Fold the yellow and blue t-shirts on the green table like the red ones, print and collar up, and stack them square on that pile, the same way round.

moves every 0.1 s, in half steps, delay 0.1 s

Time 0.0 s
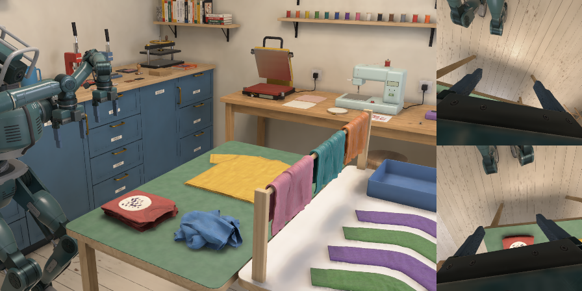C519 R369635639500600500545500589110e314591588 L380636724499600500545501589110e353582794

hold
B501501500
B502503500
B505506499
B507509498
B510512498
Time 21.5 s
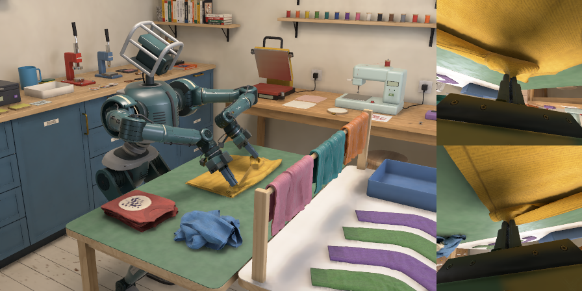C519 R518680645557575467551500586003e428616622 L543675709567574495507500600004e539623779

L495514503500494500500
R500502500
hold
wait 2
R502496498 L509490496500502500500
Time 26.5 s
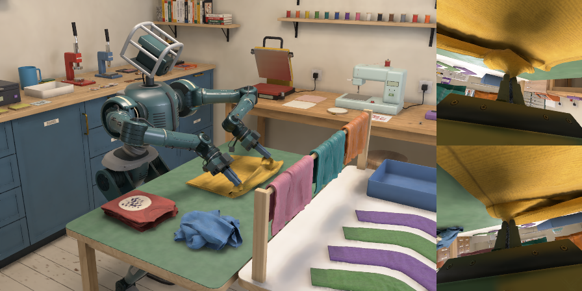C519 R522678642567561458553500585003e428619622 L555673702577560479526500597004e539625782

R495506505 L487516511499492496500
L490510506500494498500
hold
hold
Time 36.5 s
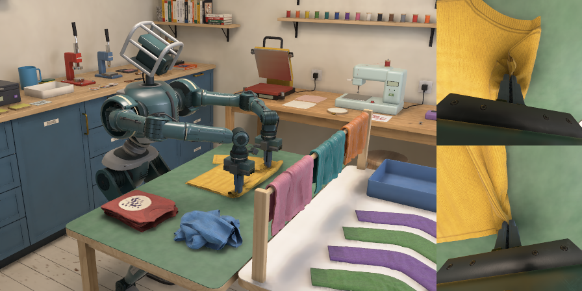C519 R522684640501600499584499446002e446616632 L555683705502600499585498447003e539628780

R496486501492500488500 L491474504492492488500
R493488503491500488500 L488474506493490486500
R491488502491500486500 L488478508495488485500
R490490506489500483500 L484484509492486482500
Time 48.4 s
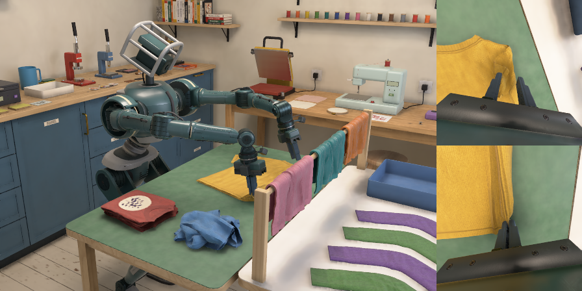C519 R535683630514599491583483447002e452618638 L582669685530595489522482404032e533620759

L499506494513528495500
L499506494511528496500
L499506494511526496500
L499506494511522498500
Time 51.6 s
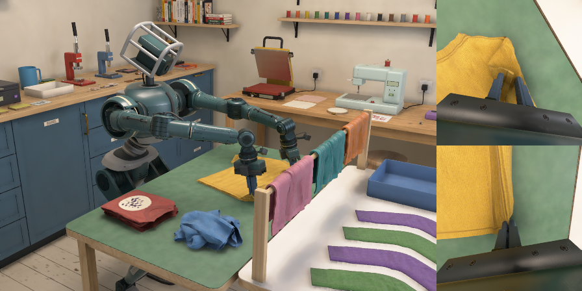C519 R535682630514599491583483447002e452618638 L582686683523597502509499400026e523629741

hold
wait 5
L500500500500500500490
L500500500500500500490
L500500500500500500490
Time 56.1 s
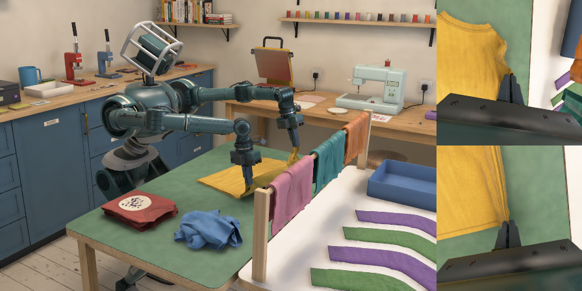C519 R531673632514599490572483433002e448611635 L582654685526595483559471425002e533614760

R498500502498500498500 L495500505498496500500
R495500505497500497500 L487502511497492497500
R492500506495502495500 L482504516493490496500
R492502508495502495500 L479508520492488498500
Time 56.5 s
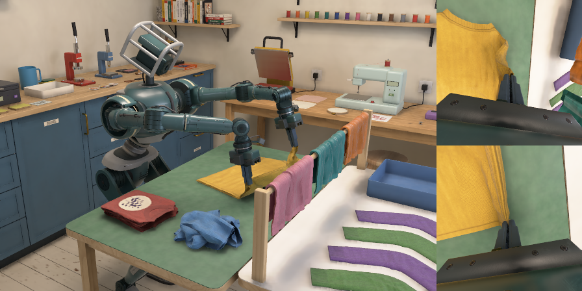C519 R530673633517598488572480433002e446611634 L579655687528594482562468429002e535614766

R492504508493502494500 L479510522492488498500
R490504508491502494500 L476512523492486498500
R490504510491502494500 L476514525490486498500
R489506512491502494500 L474516525490484498500e509504549
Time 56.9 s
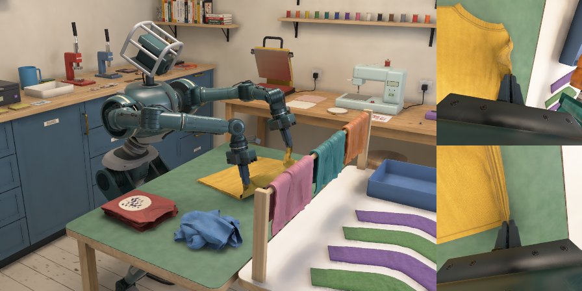C519 R528674635521596482570472434002e443609632 L574658693532592479569462439002e538616776

R487508511490502491500 L474520525491484496500e507500541
R487508511490502490500 L472522524493482494500e505506540
R487510511488502489500 L471528526494482492500e505512534
R489510512489502487500 L474532525494482492500
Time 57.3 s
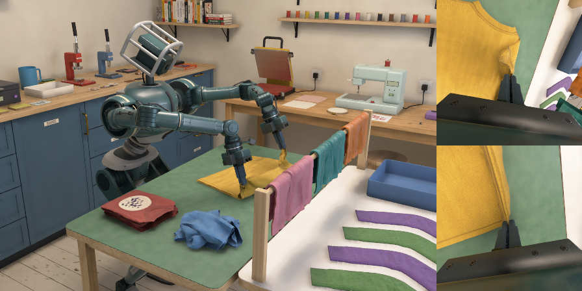C519 R526675637527593475567463436002e440607630 L569662697539590478574456449002e539617784

R487514513491502488500 L476536525494482492500
R487514511490502490500 L477534521494482492500
R489514512490502490500 L479536522495482493500
R491514510490500490500 L481536518495484495500
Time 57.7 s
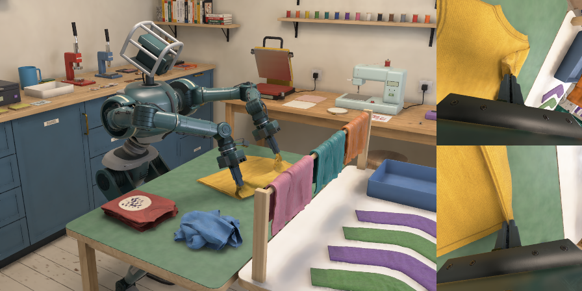C519 R523678640535588468563453438002e438607629 L564669702547586480577449461002e540621789

R492514508490500490500e496494499 L484534517493484494500
R492514506490500491500 L486534515493486494500
R494512507492500492500 L489532512495488495500
R494512507493500494500 L490528510497488497500
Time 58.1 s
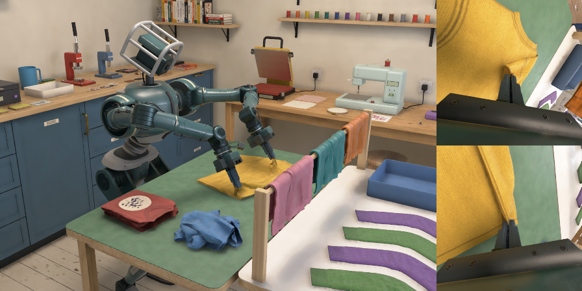C519 R522681641540583462559445442002e438606629 L561676705552583481578445471002e540624790

R495510505493502494500 L490526508497490497500
R497508505495500495500 L492520506497492497500
L495512503
R498502500 L500504500498498500500
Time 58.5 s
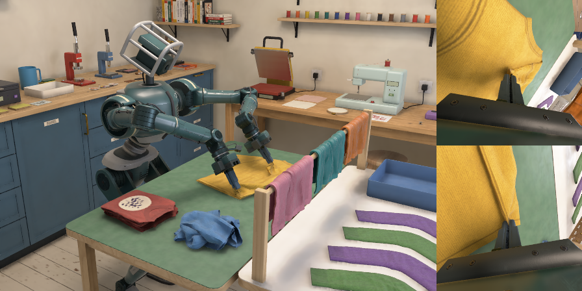C519 R521683642543581459557441443002e438607629 L559680707555582483579443477002e540627790

hold
hold
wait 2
L498504502498500498500
L495510503499500496500
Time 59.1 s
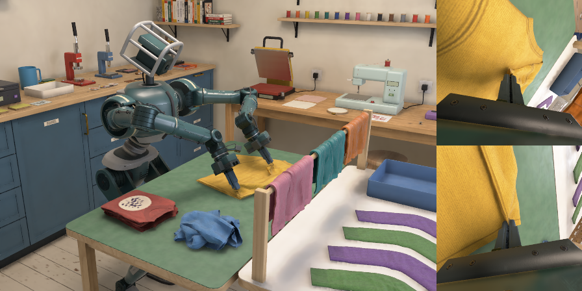C519 R521683642543581460557441443002e438607629 L559681707555582482579442477002e540627791

L495514505499500496500
L495514505497500497500
L497508503498500498500
hold
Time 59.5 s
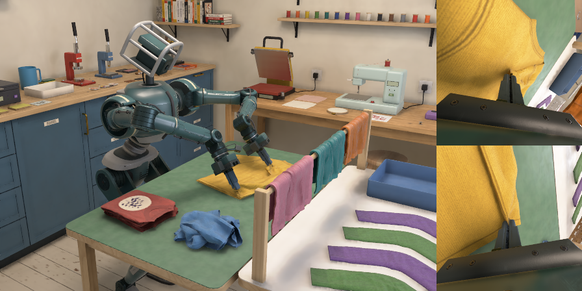C519 R521683642543581460557441443002e438607629 L558683708557580481577440478002e540629792

hold
L500500500
hold
R500500500498500500530 L500500500500500500530
hold
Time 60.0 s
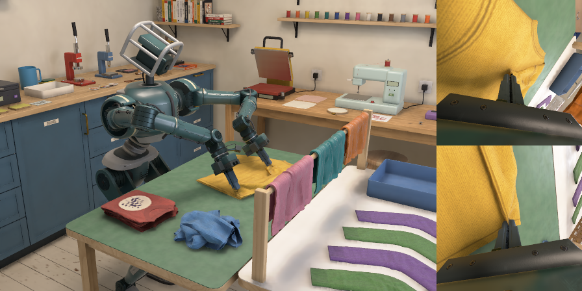C519 R521683642543581459557441443002e438607629 L558683708557580481577440478005e540628791

hold
hold
hold
hold
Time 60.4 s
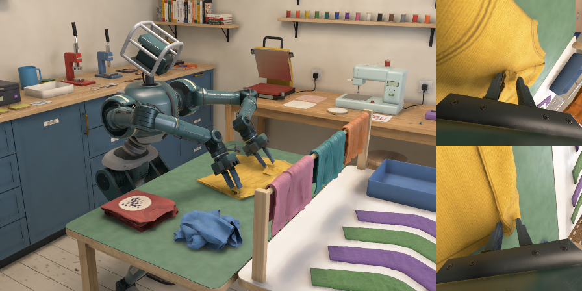C519 R521683642543580459557440444032e438607629 L558683708557580481577440478032e540628791

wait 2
R500498502502500500500 L498498502
R494492507503500503500 L493490505501500504500
R487482511506500508500 L486480507502500509500
R481476518508500510500 L479472512504500511500e501478504
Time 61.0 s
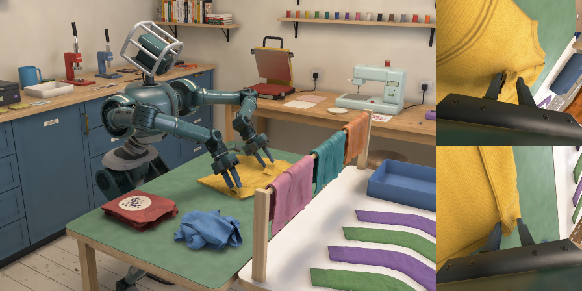C519 R520682643542582460558442443032e437606629 L557682708556581482578441478032e540627792

R476474523510500510500e495488503 L474470515505500513500e501474506
R473472529511500513500e489480502 L471470520507500516500
R469472530515500514500e485478501 L466472525506498518500
R468470534515500514500 L462468530506498520500
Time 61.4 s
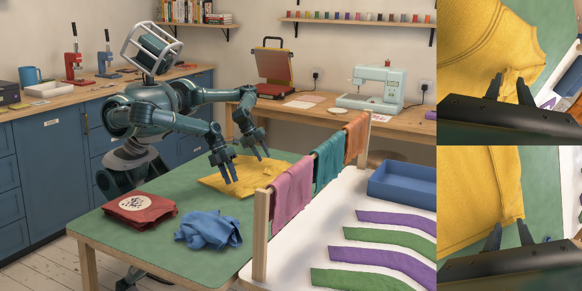C519 R515676648535588467563452439032e435602629 L551676712547587485583451476032e540623794

R463472539515500516500 L459468534505498522500
R460472542517500516500 L459472538505498524500
R458476542516500518500 L458476542505498524500
R458482542516500518500 L456480541505498524500
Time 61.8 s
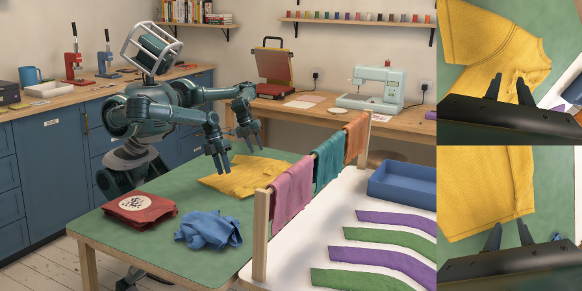C519 R507670656525594477567467434032e432599628 L543669719533594489590465476032e539620800

R457488544517500516500 L456486541505498524500
R458498542515500516500 L456496539505498522500
R458504540513500515500 L457504537508498520500
R459512538513500513500 L459512536508498518500
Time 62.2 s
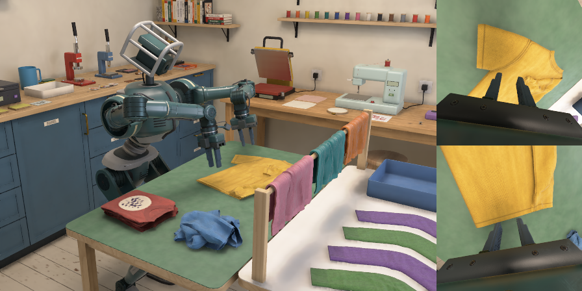C519 R498668665513598488570482431032e430599628 L533667728518598492595481476032e538620806

R459516538513500513500 L460518532506498518500
R461518534511500513500e498502498 L463522528507498516500
R464518531508500510500 L466524525507500514500
R470518526508500508500 L470524522506500512500
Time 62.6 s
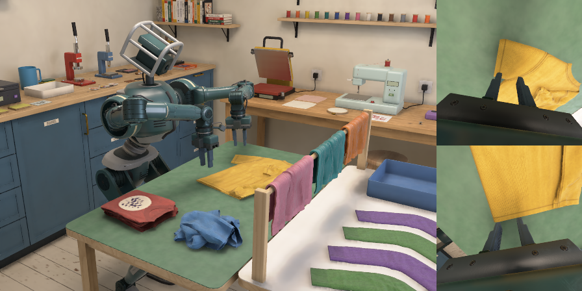C519 R489671672504600496571495430032e430600627 L525671734506600498597494476032e537623809

R475518521506500508500 L475522519504498509500
R487512511 L487514511
R495504505502500502500 L495504503502500502500
L500500500
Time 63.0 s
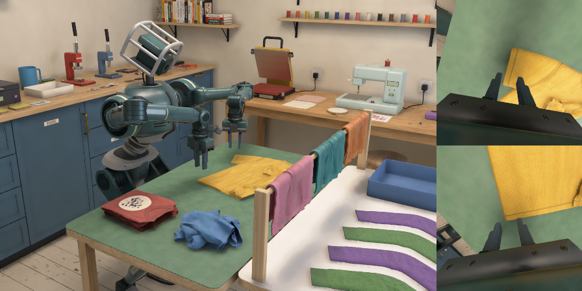C519 R485674676500600500571500430032e430601627 L521674738501600500597499477032e537624811

hold
hold
R500506500 L503504505e498496508
R500514502 L506510512e496498518
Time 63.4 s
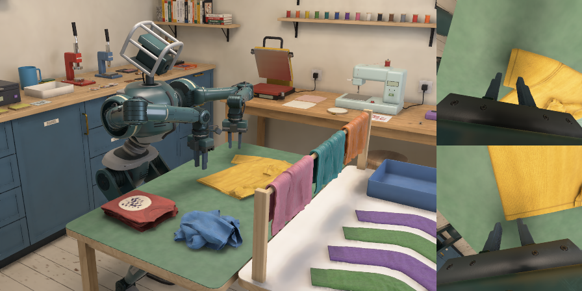C519 R485675676500600500571500430032e430601627 L521675738500600500597500477032e537624811

R499520504 L506516518
R499522504 L508522518
R499526504 L506524518
R499528504 L505526515
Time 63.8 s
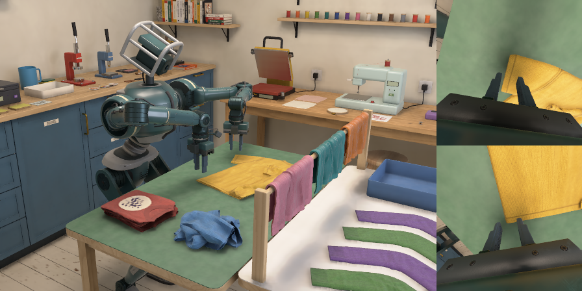C519 R484679677499600500571500430032e432603627 L522679741500600500597500477032e535625816

R500528502 L504528511
R500528500 L503528507
R500526500 L502528502
R500524500 L500526500
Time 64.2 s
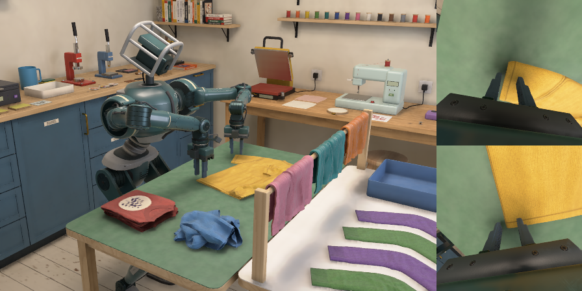C519 R484685677499600500571500430032e433606627 L523685743500600500597500477032e535628818

R500520500 L500524500
R500516500 L500520500
R500510500
L500506500
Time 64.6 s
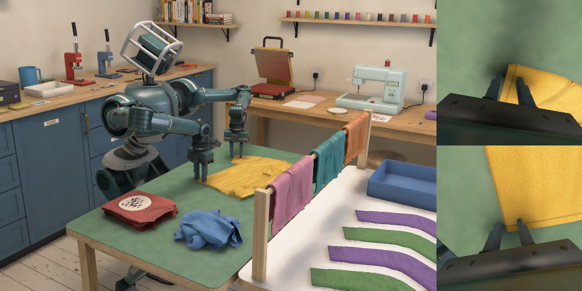C519 R484688677500600500571500430032e434608627 L523688743500600500597500477032e535629817

hold
hold
R500502500500500500468 L500504500500500502468
hold
L500504500
